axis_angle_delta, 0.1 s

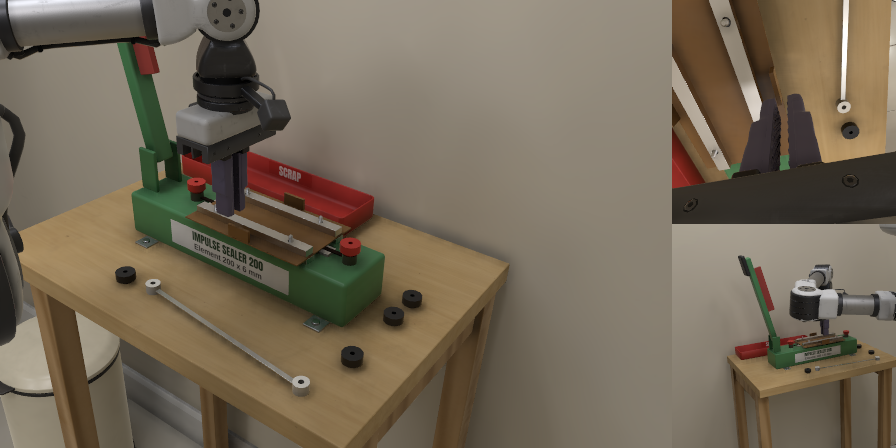R 650 66 122, 0 0 -100, -99 16 0, 8. Base. Camera 76 -327 487, 79 36 -49, 43 -90 5

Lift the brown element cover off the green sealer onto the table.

position: 0.4 -0.8 -0.3; rotation: -0.72 -0.65 0.26 0.2; gripper: 0.9
base: 0.0 0.0 0.0
